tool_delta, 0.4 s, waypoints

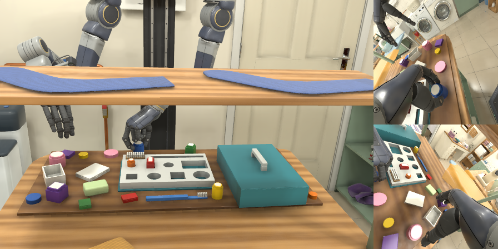R -355 390 976, 0 100 0, 67 0 -74, 96, tips 15 -12 123, 21 106 124, 4 106 125, -13 107 122, -28 104 102. L -145 494 1096, 0 100 0, 89 0 45, 30, tips 15 -24 124, 24 -68 125, 6 -69 125, -10 -40 62, -21 -39 56. Base. Camera 541, 1 35 93, 100 -4 0

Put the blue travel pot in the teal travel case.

R500500500 L469496454500500490486t501489498i499506499m500506499r500500496l500500497 B500500500
